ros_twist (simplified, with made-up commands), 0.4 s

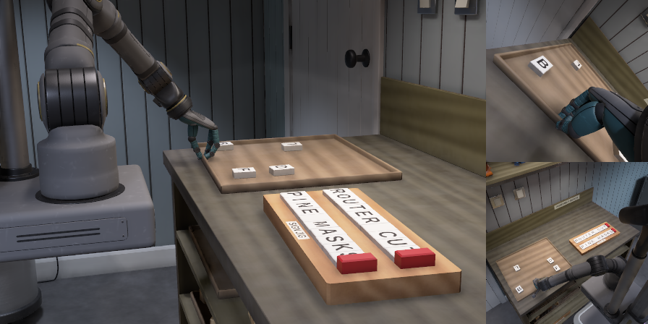R 339 410 19, 0 0 -100, 100 -4 0, 1, tips 12 31 104, 18 44 106, 4 45 104. Base. Camera 91 -1162 369, 21 95 -23, 98 -22 -3

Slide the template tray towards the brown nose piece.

twist: {linear: {x: 0.144, y: -0.017, z: -0.001}, angular: {x: 0.00, y: 0.00, z: -0.13}}
gripper: {position: 0.000}
thumb: {thumb_x: 0.000, thumb_y: 0.000, thumb_z: 0.000}
index: {index_x: 0.000, index_y: 0.000, index_z: 0.000}
middle: {middle_x: 0.000, middle_y: 0.000, middle_z: 0.000}
cmd_vel: {linear: {x: 0.000, y: 0.000}, angular: {z: 0.000}}
